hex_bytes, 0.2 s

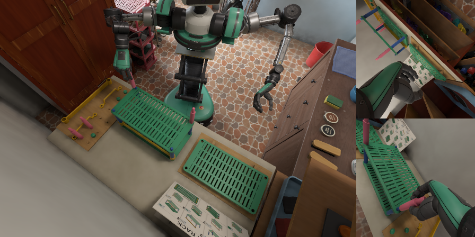R -245 698 611, 0 100 -1, -5 -1 -100, 14, tips 15 29 124, 24 59 126, 6 59 125, -10 43 56, -22 42 51. L 477 807 475, 15 19 -97, 94 -33 8, 34, tips 15 -23 125, 21 -71 125, 4 -71 125, -12 -72 122, -27 -74 109. Base. Camera 1820, 1 89 46, 100 -1 0

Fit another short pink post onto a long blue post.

83F7DF85D800800800FF58008008007FA7F47F6800800800800800800800800800800800800800800800A6E800800800800800800800800800800800800800800800800800800
